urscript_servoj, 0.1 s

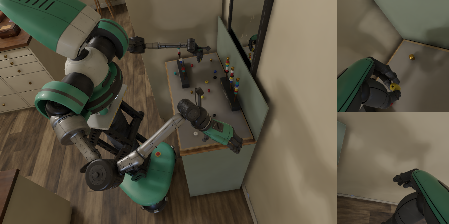R joints 70 41 -57 95 -131 83 -136, 578 -173 1158, 0 0 -100, 100 0 0, 96, tips 15 -12 123, 21 106 124, 4 106 125, -13 107 122, -28 104 102. L joints -4 47 7 85 11 -78 80, 376 608 885, 0 0 -100, -12 -99 0, 7, tips 16 -37 124, 24 -61 125, 6 -57 125, -10 -40 62, -21 -39 56. Torso joints 393. Base. Camera 580 -575 1865, -25 57 -78, 96 23 -14
servoj([1.2244, 0.7229, -0.9956, 1.6623, -2.2790, 1.4521, -2.3776]) # right
rq_move(0) # right
set_thumb([0.015, -0.012, 0.123]) # right
set_index([0.021, 0.106, 0.124]) # right
set_middle([0.004, 0.106, 0.125]) # right
set_ring([-0.013, 0.107, 0.122]) # right
set_little([-0.028, 0.104, 0.102]) # right
servoj([-0.0653, 0.8198, 0.1155, 1.4755, 0.1906, -1.3561, 1.3886]) # left
rq_move(237) # left
set_thumb([0.016, -0.037, 0.124]) # left
set_index([0.024, -0.061, 0.125]) # left
set_middle([0.006, -0.057, 0.125]) # left
set_ring([-0.010, -0.040, 0.062]) # left
set_little([-0.021, -0.039, 0.056]) # left
set_torso([0.393])
set_base([0.000, 0.000, 0.0000])

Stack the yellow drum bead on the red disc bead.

servoj([1.2231, 0.7231, -0.9963, 1.6618, -2.2802, 1.4503, -2.3775]) # right
servoj([-0.1841, 0.8960, 0.2084, 1.5969, 0.3017, -1.3165, 1.2582]) # left
rq_move(255) # left
set_thumb([0.016, -0.047, 0.121]) # left
set_index([0.023, -0.056, 0.124]) # left
set_middle([0.006, -0.052, 0.123]) # left
set_ring([-0.010, -0.040, 0.059]) # left
set_little([-0.020, -0.040, 0.054]) # left
set_base([0.000, 0.000, -0.0003])
